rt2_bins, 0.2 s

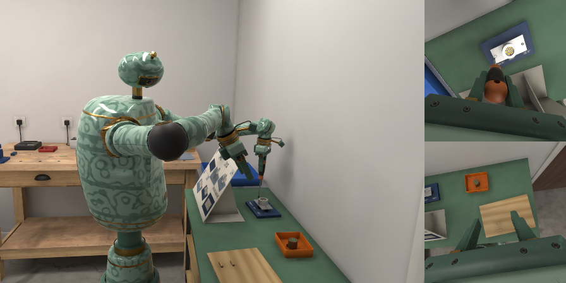R 438 -200 353, 46 12 -88, 25 -97 0, 59. L 567 364 205, -2 1 -100, -41 -91 0, 32. Base. Camera 343 -1260 686, -2 98 -21, 100 2 4

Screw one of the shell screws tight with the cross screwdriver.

0 128 128 128 128 128 128 119 129 128 127 127 127 87 255 128 128 128
